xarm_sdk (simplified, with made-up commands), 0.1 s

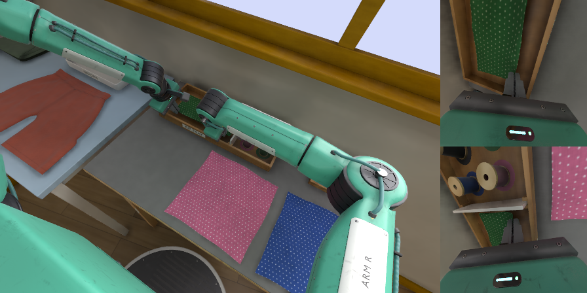R 615 105 33, 38 0 -93, -93 1 -38, 2. L 613 316 29, 37 -1 -93, -93 2 -37, 2. Base. Camera 203 -83 609, 51 24 -83, 51 -86 6
right.set_servo_cartesian([614.5, 105.0, 32.9, -157.8, 0.2, -90.7])
right.set_gripper_position(13)
left.set_servo_cartesian([612.5, 316.1, 29.2, -158.5, 0.0, -91.5])
left.set_gripper_position(13)
base.move(0.0, 0.0, 0.0)

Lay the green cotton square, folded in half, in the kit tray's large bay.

right.set_servo_cartesian([614.4, 104.9, 32.8, -157.8, 0.2, -90.7])
right.set_gripper_position(105)
left.set_servo_cartesian([612.6, 316.9, 29.9, -158.4, 0.0, -91.4])
left.set_gripper_position(106)
base.move(0.0, -0.1, 0.0)
